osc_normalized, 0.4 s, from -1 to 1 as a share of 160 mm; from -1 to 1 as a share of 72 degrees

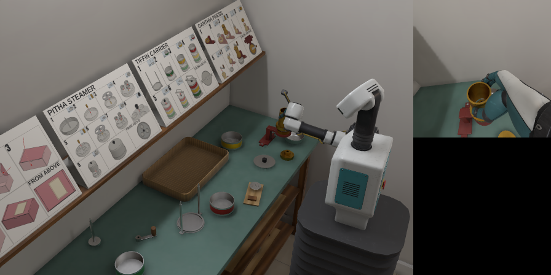R 448 -625 191, 62 -29 -73, -42 -91 0, 51, tips 16 14 124, 24 80 125, 6 80 126, -10 43 56, -22 42 51. Base. Camera -123 1372 1457, 38 -73 -57, -89 -46 0

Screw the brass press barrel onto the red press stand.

[-0.005, -0.002, -0.079, 0.005, 0.015, 0.000, 0.24, 0.000, 0.000, 0.000, 0.000, 0.000, 0.000, 0.000, 0.000, 0.000, 0.000, 0.000, 0.000, 0.000, 0.000, 0.000, 0.000, 0.000, 0.000]
